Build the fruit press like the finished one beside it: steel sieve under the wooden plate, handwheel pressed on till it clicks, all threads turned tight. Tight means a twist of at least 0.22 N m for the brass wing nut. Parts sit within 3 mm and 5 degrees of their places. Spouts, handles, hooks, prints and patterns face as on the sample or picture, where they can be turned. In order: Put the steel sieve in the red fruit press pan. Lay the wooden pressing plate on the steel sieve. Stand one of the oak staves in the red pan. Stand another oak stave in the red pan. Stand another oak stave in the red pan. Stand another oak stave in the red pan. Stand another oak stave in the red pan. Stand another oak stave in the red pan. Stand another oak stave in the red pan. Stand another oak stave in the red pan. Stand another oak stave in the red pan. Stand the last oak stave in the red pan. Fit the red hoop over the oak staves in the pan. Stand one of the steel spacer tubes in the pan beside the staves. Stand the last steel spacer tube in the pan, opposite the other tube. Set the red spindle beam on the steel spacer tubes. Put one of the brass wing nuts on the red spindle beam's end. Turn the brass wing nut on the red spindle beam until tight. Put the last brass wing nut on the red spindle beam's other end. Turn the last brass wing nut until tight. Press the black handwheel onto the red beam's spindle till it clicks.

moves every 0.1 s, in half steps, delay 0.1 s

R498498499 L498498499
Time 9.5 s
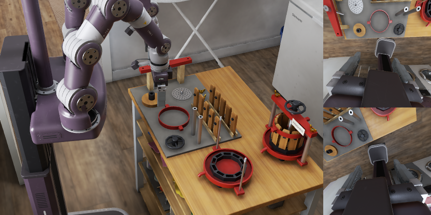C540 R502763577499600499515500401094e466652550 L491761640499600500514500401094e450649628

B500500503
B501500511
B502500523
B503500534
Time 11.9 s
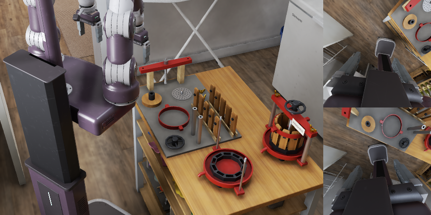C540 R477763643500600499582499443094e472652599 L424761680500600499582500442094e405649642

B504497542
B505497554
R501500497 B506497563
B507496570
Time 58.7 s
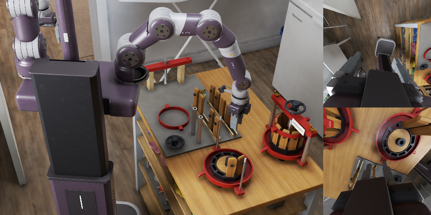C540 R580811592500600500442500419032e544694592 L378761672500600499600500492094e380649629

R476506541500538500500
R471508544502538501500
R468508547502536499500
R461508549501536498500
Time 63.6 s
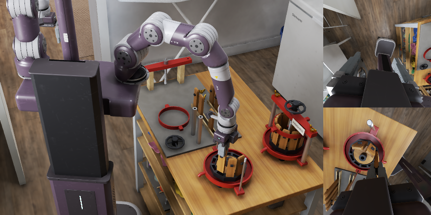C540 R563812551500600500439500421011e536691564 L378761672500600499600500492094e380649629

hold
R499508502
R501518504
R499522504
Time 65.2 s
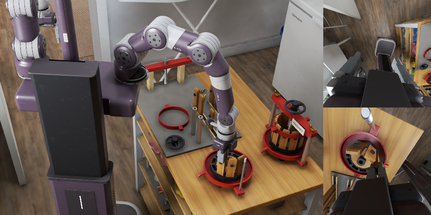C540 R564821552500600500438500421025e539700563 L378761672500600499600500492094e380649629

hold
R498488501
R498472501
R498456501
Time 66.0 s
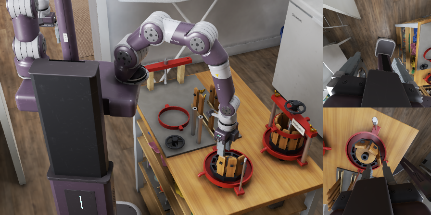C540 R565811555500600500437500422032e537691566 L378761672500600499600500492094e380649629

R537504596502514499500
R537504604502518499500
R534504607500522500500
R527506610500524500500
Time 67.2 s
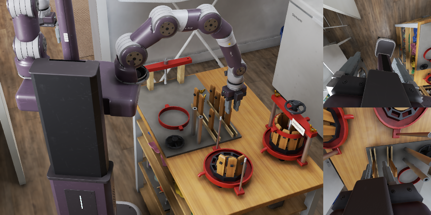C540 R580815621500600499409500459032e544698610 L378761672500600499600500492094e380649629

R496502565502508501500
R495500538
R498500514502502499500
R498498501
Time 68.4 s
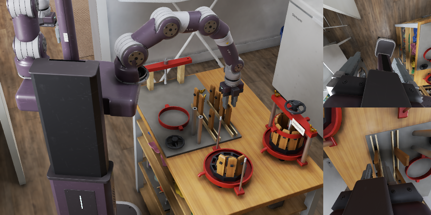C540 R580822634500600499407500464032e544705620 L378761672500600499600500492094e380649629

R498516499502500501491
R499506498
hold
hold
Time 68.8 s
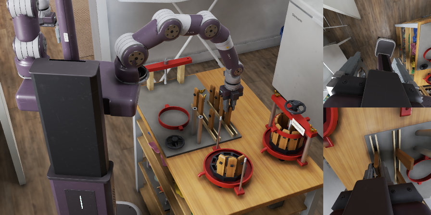C540 R580826634499600500407500464023e545709620 L378761672500600499600500492094e380649629

R498498499501500498477
hold
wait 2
R498496499
R498484499500500500500
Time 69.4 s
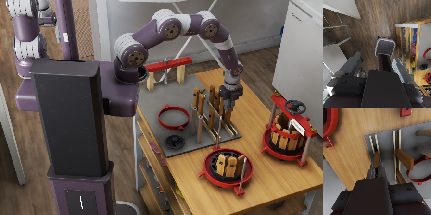C540 R580826634500600500407500464011e545709620 L378761672500600499600500492094e380649629

R497468497
R498444491500504500500
R499426481500508500500
R503426453500514500500
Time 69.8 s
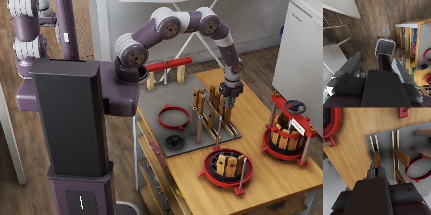C540 R580820633500600500406500465011e544704619 L378761672500600499600500492094e380649629

R506440421499518502500
R508462398499524502500
R510478386499530502500
R511490382498534499500
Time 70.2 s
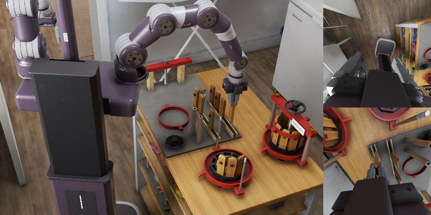C540 R581808619500600501403500477011e543693609 L378761672500600499600500492094e380649629

R510498384498536499500
R510506384498538499500
R510510384498538499500
R510512384498536499500
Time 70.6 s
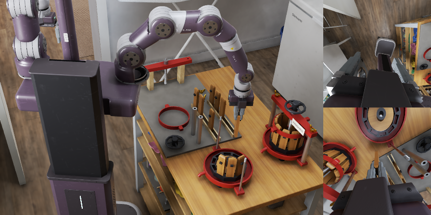C540 R584807595500600501400500503011e545692594 L378761672500600499600500492094e380649629

R510514384498532499500
R512514387498526499500
R510514395498522499500
R507510419498516499500
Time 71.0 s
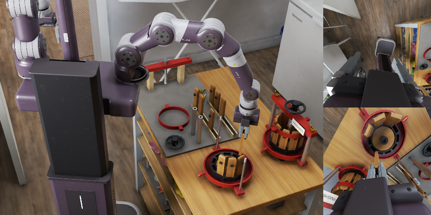C540 R586810572500600501404499526011e546697579 L378761672500600499600500492094e380649629

R503506445498510499500
R501502473
R498498491
R498498499
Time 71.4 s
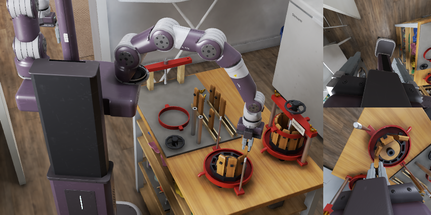C540 R588812559500600500406500534011e546701572 L378761672500600499600500492094e380649629

hold
R499500502
R499510502
R498522501
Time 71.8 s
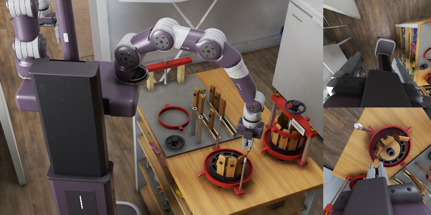C540 R588812559500600500406500534011e546701572 L378761672500600499600500492094e380649629

R498530501
R498530501
R498528499501500498500
R498524499
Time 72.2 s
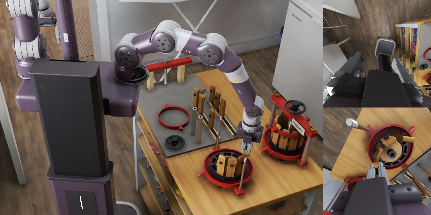C540 R588818559499600500406500534011e547706572 L378761672500600499600500492094e380649629

R498512499
R498502501
hold
hold
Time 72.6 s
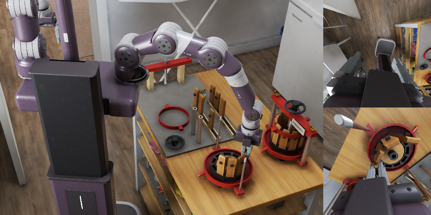C540 R588822559500600500406500534011e547708571 L378761672500600499600500492094e380649629

R498500501500500500521
hold
hold
hold
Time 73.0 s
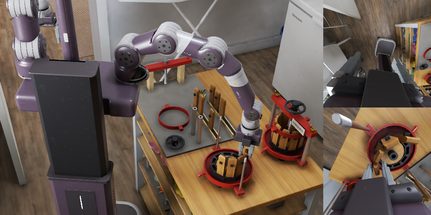C540 R587822559500600500406500534032e547709571 L378761672500600499600500492094e380649629

R500494500
R500480500
R498466501
R496452513500496500500
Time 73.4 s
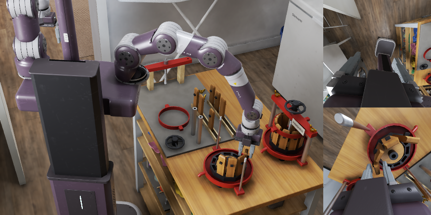C540 R588820559500600500406500534032e547707572 L378761672500600499600500492094e380649629

R493446531500492500500
R489456561500484500500
R483472589499478502500
R477488602499474502500
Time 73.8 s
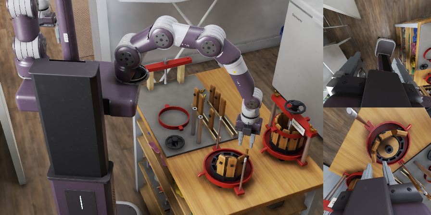C540 R587811566501600500404501528032e545698576 L378761672500600499600500492094e380649629

R474500605502470501500
R469508601502466501500
R464510598502464501500
R460510595502464501500
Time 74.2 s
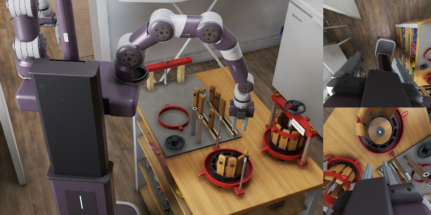C540 R582810587500600500400500507032e545693589 L378761672500600499600500492094e380649629

R454510595500464500500
R450512594500466500500
R446512593502468501500
R443512590502474501500
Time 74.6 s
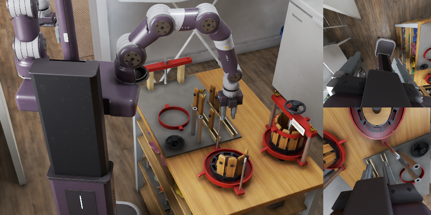C540 R573813607500600499402500481032e542692603 L378761672500600499600500492094e380649629

R443510582502478501500
R454508560502486501500
R467506536502492501500
R483502516502496501500
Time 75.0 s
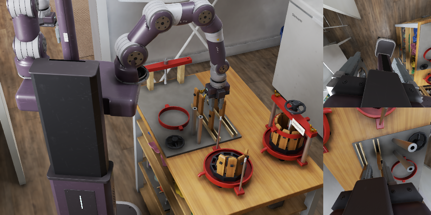C540 R562815624500600499406500466032e538692615 L378761672500600499600500492094e380649629

hold
R498498499
hold
hold
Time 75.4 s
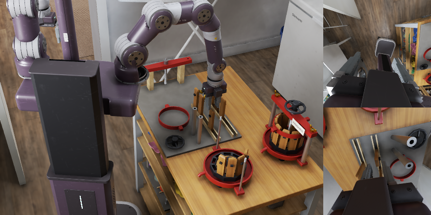C540 R560816626500600500407500464032e537692617 L378761672500600499600500492094e380649629

R498508499
R498518499
R498532499
R498540499
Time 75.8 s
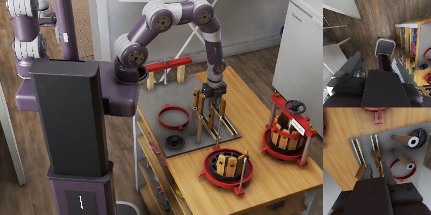C540 R560818626500600500407500464032e538694617 L378761672500600499600500492094e380649629

R496536499
R498524499501500498491
R498512499
hold
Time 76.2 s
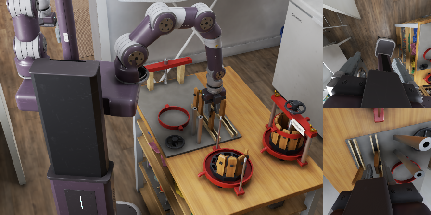C540 R560825626500600500407500464022e540701618 L379761672500600499600500492094e380649629

hold
hold
R498498499500500500477
hold
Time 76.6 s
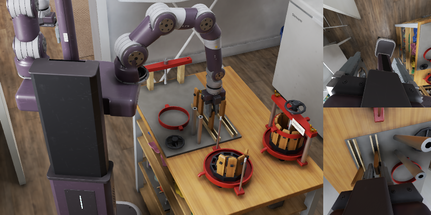C540 R560826626500600500407500464023e540702618 L378761672500600499600500492094e380649629

hold
hold
R499492498
R499480498
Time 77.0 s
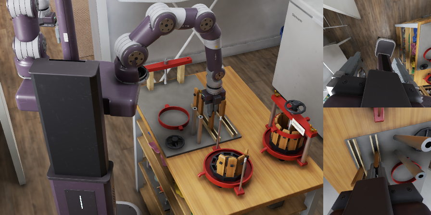C540 R560826626500600500407500464011e540702619 L378761672500600499600500492094e380649629

R499460498
R502442494
R512434479
R531436457
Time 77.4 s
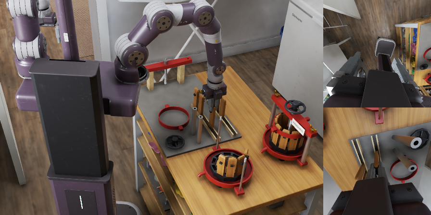C540 R561817625501600500407501464011e538695617 L378761672500600499600500492094e380649629

R544446436499502502500
R550458421499504502500
R547468409498504499500
R538476403498504499500
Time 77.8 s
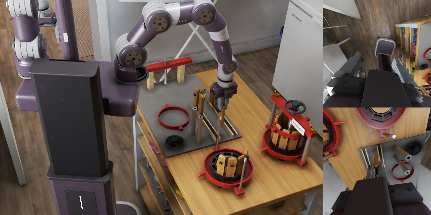C540 R570806612500600501406500466011e539687607 L378761672500600499600500492094e380649629

R524482396498504499500
R510486395498504499500
R493492394498504499500
R478496396498504499500
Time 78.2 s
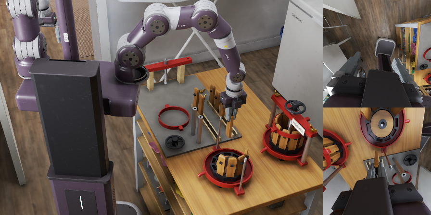C540 R575803591500600501405500468011e540685593 L378761672500600499600500492094e380649629

R462500400498504499500
R452506405498504499500
R444516413
R441528423498504501500
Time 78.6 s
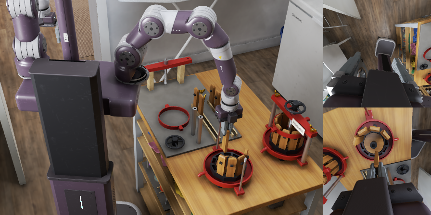C540 R567804570501600501404501471011e537684579 L378761672500600499600500492094e380649629

R450534442
R468536468
R485526487
hold
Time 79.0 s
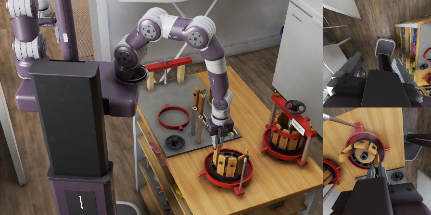C540 R558811560500600500404500472011e535688570 L378761672500600499600500492094e380649629

hold
R498498501
hold
hold
R498508501
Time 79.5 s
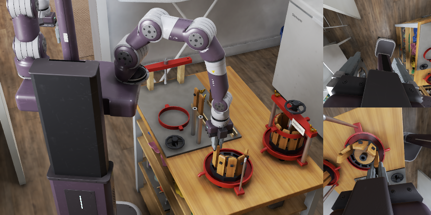C540 R558812560500600500404500472011e535689569 L378761672500600499600500492094e380649629

R499518504
R499524502
R498524499
R498522499
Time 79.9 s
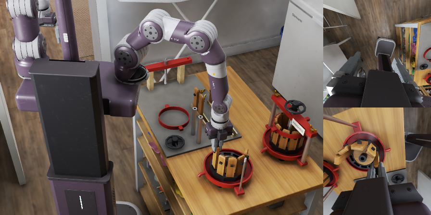C540 R558815560500600500404500472011e537692569 L378761672500600499600500492094e380649629

R498520501
R498520501
R498516499501500498500
R498508499
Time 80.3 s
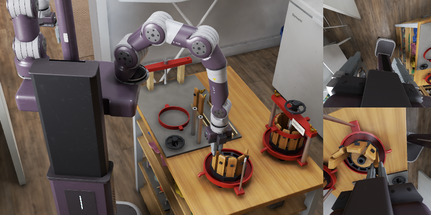C540 R558820560500600500404500472011e538696568 L378761672500600499600500492094e380649629

hold
hold
hold
R498502501500500500521
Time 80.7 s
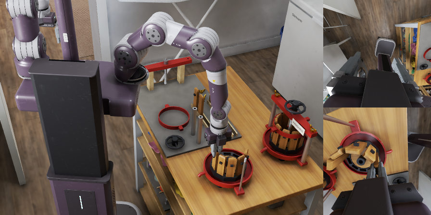C540 R558821560500600500404500473011e538697568 L378761672500600499600500492094e380649629

hold
hold
hold
R498494499
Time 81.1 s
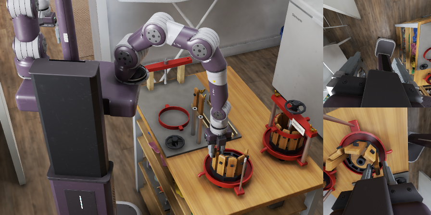C540 R558822560500600500404500473032e539698568 L378761672500600499600500492094e380649629

R498482499
R499468502
R505452510
R517442521
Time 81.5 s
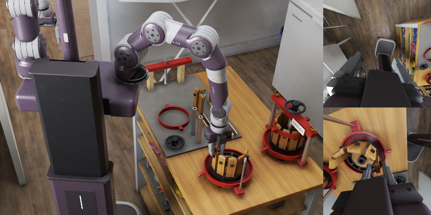C540 R558819560500600500404500473032e538695568 L378761672500600499600500492094e380649629

R535450545500498500500
R552466567
R558482581500498500500
R558492587502498501500
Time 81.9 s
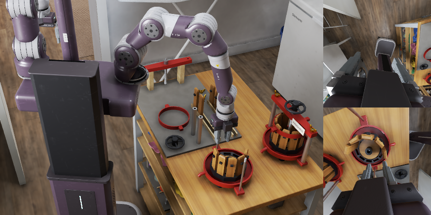C540 R565809569500600500404500472032e538688576 L378761672500600499600500492094e380649629

R551500592502496501500
R543506596
R536508600501496498500
R527510601502496499500
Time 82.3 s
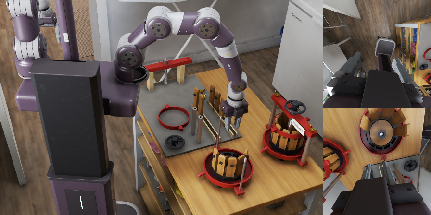C540 R577809588500600499405499470032e543690590 L379761672500600499600500492094e380649629

R518510603502496499500
R512512603502496499500
R503512605
R495510605502496501500
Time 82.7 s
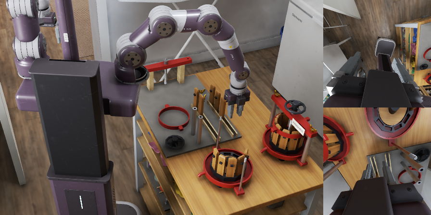C540 R581811609500600500406500467032e544695604 L378761672500600499600500492094e380649629

R487510602
R479510602502498499500
R474510599502498499500
R472508590
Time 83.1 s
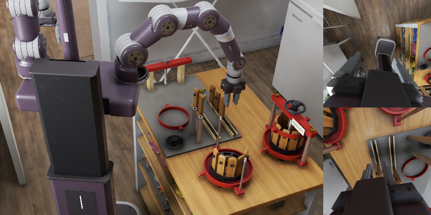C540 R579813631500600499406500465032e543698618 L378761672500600499600500492094e380649629

R476506568
R482504543
R491502518
R494500505502498501500
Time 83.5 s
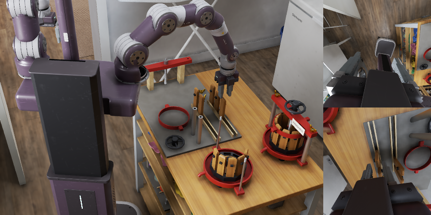C540 R575815646500600500406500465032e540700627 L378761672500600499600500492094e380649629

hold
hold
hold
hold
R497498497
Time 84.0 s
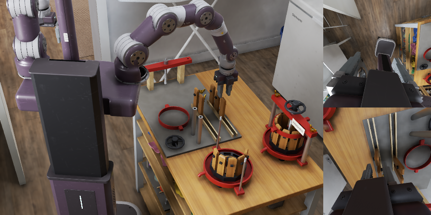C540 R575815647500600500407500464032e539701628 L378761672500600499600500492094e380649629

hold
R497496497
R497496497
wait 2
R499506498
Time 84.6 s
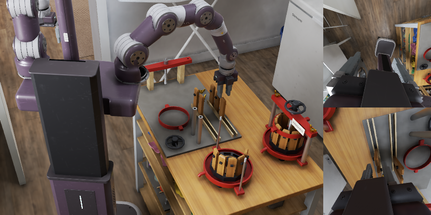C540 R574815647500600500407500464032e539701627 L378761672500600499600500492094e380649629

R499518498
R501534498
R501542498
R499536498
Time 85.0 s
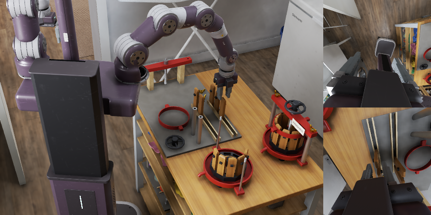C540 R575819646500600500407500464032e540704628 L378761672500600499600500492094e380649629

R498522499501500498491
R496510499
R497504497
R499500498
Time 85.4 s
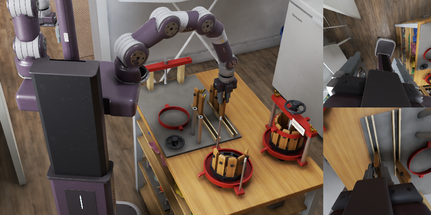C540 R575826647500600500407500464023e541709628 L378761672500600499600500492094e380649629

hold
hold
R498498499500500500477
hold
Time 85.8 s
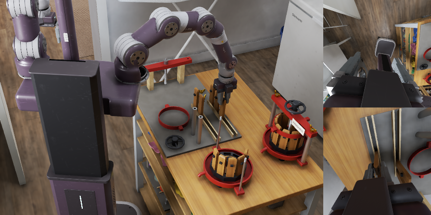C540 R575826646500600500407500464023e541710628 L378761672500600499600500492094e380649629

hold
hold
R499494498
R499484498
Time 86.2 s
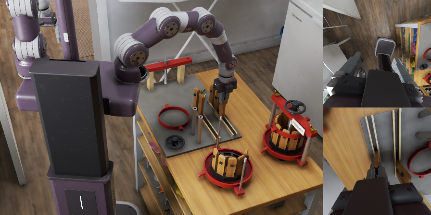C540 R575826647500600500407500464011e541710628 L378761672500600499600500492094e380649629

R497470497
R497452495
R498440485
R503440459500502500500
